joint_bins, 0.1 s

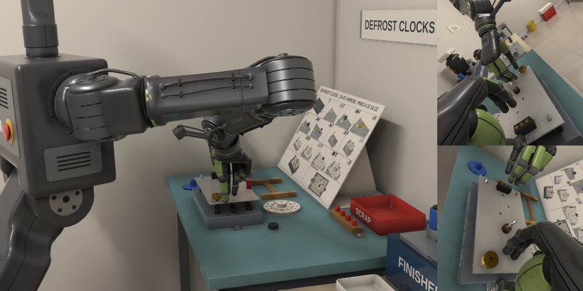R joints 99 40 -117 124 -133 46 -116, 415 -62 84, 0 0 -100, 76 64 0, 35, tips 15 22 124, 24 72 125, 6 72 126, -10 40 66, -21 39 59. L joints 58 24 -39 61 103 -100 -82, 504 116 113, -12 -30 -95, 37 87 -32, 43, tips 15 -18 124, 23 -75 126, 6 -75 125, -10 -40 66, -22 -39 59. Torso joints 439. Base. Camera -305 -1091 514, 54 80 -24, 82 -57 -3

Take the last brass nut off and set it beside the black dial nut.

128 133 127 135 124 130 130 93 128 128 128 128 128 128 128 128 128 128 128 128 128 128 128 128 128 128 128 128 128 128 113 128 128 128 128 128 128 128 128 128 128 128 128 128 128 128 128 128 128 128
